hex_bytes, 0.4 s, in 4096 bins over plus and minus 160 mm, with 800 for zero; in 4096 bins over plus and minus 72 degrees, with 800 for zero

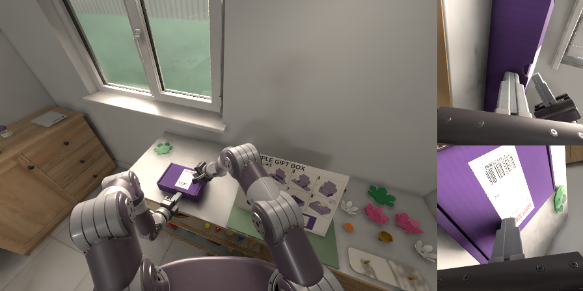R -126 743 548, -59 71 39, -59 -70 40, 0. L -204 780 440, 32 33 89, 12 -94 31, 0. Base. Camera 829, 0 69 72, 100 0 0

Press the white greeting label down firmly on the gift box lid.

ABF75D7A2800800800FFF800800800800800800FFF800800800
